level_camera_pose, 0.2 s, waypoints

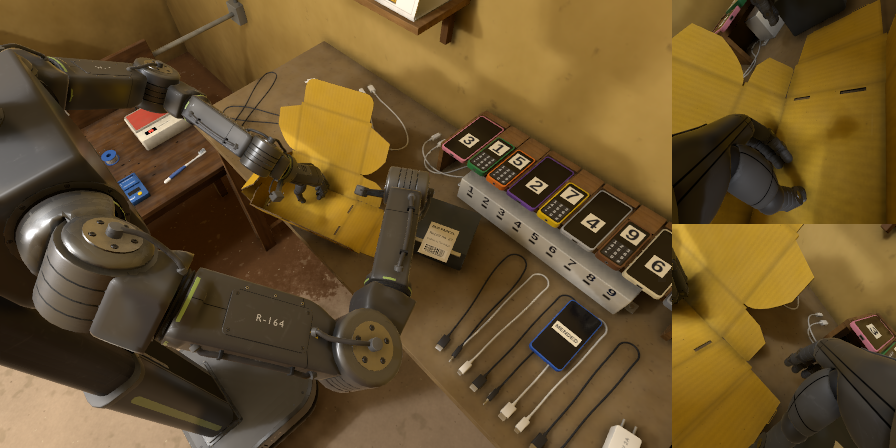R 64 737 499, -15 99 -9, 32 13 94, 81, tips 13 -11 103, 18 89 104, 3 90 105, -11 90 102, -23 88 86. L -131 803 597, -9 100 2, -94 -8 -32, 27, tips 13 -18 105, 17 -56 104, 3 -59 105, -10 -61 102, -23 -63 92. Base. Camera 1668, -7 84 54, 100 9 0
R516684375485599491532513594081t500500500i500500500m500500500r500500500l500500500 L467701399491600502406492468027t500500500i500500500m500500500r500500500l500500500 B500500500

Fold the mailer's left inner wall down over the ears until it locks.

R515684375485599491532513594080i500500499r500501500 L466704399489599502406490468034i502489504m500496502l500499500
